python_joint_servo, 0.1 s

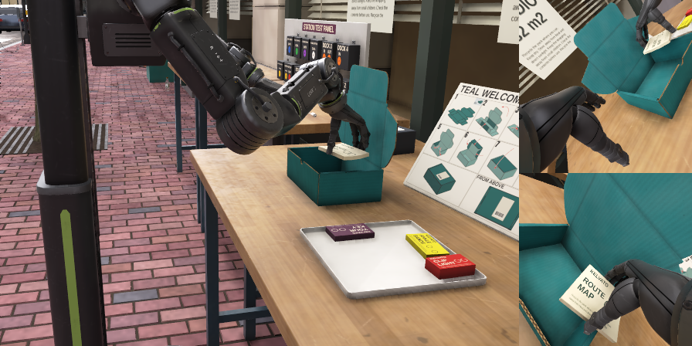R joints 31 25 -46 103 21 -74 32, 527 -78 927, -1 0 -100, 96 29 -1, 71, tips 12 -5 105, 18 78 106, 3 78 105, -10 78 102, -23 75 92. L joints 72 72 -110 124 3 -31 79, 457 219 952, 24 -11 -97, -88 40 -26, 81, tips 13 10 103, 18 -88 105, 3 -90 105, -11 -90 102, -24 -88 86. Torso joints 825. Base. Camera 22 -1236 1236, 24 93 -29, 97 -24 1
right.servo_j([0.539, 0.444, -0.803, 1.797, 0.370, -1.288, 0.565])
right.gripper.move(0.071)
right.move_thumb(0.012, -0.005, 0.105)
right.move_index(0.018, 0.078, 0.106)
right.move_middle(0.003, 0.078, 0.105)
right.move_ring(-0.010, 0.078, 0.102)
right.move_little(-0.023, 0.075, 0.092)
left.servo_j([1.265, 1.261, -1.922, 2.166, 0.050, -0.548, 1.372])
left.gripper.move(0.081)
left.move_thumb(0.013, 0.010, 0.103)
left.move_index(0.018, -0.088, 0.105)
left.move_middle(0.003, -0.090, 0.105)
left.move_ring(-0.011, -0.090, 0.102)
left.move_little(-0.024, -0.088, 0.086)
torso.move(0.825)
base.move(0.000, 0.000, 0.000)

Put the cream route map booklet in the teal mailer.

right.servo_j([0.590, 0.200, -0.897, 1.665, 0.129, -1.409, 0.793])
right.gripper.move(0.056)
right.move_thumb(0.012, 0.006, 0.107)
right.move_index(0.018, 0.073, 0.106)
right.move_middle(0.003, 0.073, 0.105)
right.move_little(-0.023, 0.076, 0.092)
left.servo_j([1.265, 1.262, -1.922, 2.167, 0.051, -0.546, 1.371])
left.gripper.move(0.080)
left.move_index(0.018, -0.089, 0.104)
left.move_little(-0.024, -0.087, 0.086)
